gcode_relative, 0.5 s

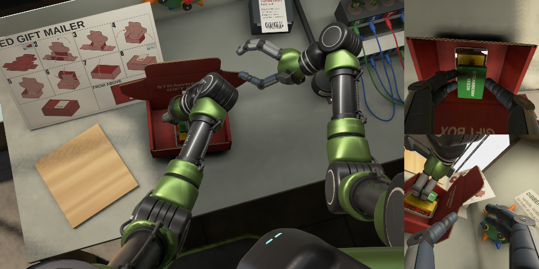R 574 -162 1049, 45 86 -24, 61 -11 78, 49, tips 0 -34 145, 12 33 146, -12 32 147. L 515 2 905, 8 -2 -100, 19 98 0, 46, tips 0 31 145, 12 -33 146, -12 -32 147. Base. Camera 88 78 2168, 29 -8 -95, -27 -96 0

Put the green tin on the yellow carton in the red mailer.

T1 G91 G1 X0.0 Y0.0 Z0.0 A0.0 B0.0 C0.0 S49.5
T2 G91 G1 X4.9 Y-1.1 Z-22.4 A0.2 B0.1 C0.1 S31.4
T2 M100 (thumb) 0.0 1.3 0.6
T2 M100 (index) 0.0 -1.4 0.5
T2 M100 (middle) 0.0 -3.0 0.9
